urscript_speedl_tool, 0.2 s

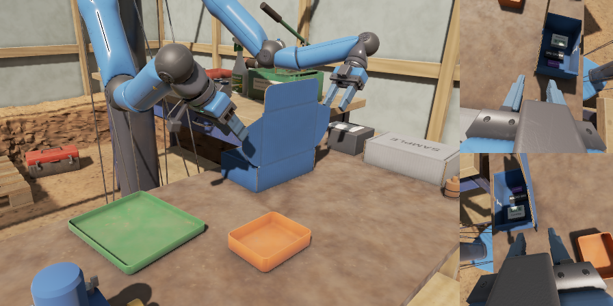R 10 248 786, 52 74 43, 63 0 -77, 44. L 314 247 1044, -49 75 -45, -66 2 75, 44. Base. Camera 440, 0 36 93, 100 0 0

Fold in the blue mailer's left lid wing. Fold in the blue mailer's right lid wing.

speedl(in_tool([-0.002, -0.008, 0.092, -0.02, -0.02, 0.10]), a=5) # right
rq_move(135) # right
speedl(in_tool([0.004, -0.012, 0.098, -0.11, 0.01, -0.01]), a=5) # left
rq_move(136) # left
set_base([0.000, 0.000, 0.00])
